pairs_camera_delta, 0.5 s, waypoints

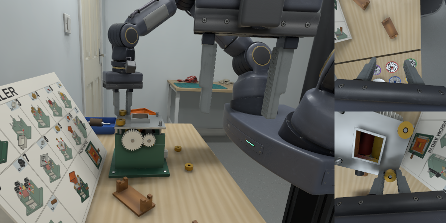R -140 -2 677, -7 96 27, -87 7 -49, 25. L 79 -9 244, -6 96 27, 99 9 -10, 60. Base. Camera 345, 6 -96 -27

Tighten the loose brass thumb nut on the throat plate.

R: position x=+0 y=+0 z=+0 rotation rx=-4.0 ry=+61.6 rz=+17.0 grip=-13 | L: position x=+0 y=+0 z=+0 | base forward=+0 left=+0 turn_left=+0.0
